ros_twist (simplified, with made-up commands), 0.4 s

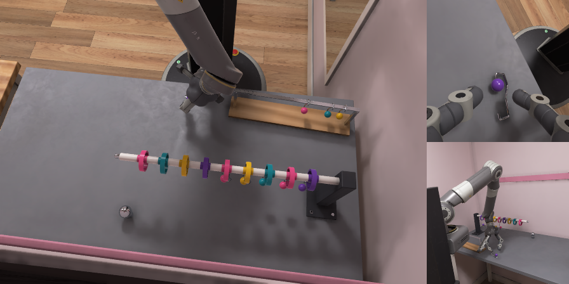R 404 -151 858, -38 -26 -89, -69 72 9, 38, tips 0 -32 176, 30 125 157, 0 30 178, -30 124 157. Base. Camera 957 -191 1784, -37 7 -92, 20 98 0

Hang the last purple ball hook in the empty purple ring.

twist: {linear: {x: -0.029, y: -0.018, z: -0.065}, angular: {x: 0.00, y: 0.00, z: 0.00}}
gripper: {position: 0.038}
thumb: {thumb_x: 0.000, thumb_y: 0.000, thumb_z: 0.000}
index: {index_x: 0.000, index_y: 0.000, index_z: 0.000}
middle: {middle_x: 0.000, middle_y: 0.000, middle_z: 0.000}
ring: {ring_x: 0.000, ring_y: 0.000, ring_z: 0.000}
cmd_vel: {linear: {x: 0.000, y: 0.000}, angular: {z: 0.000}}
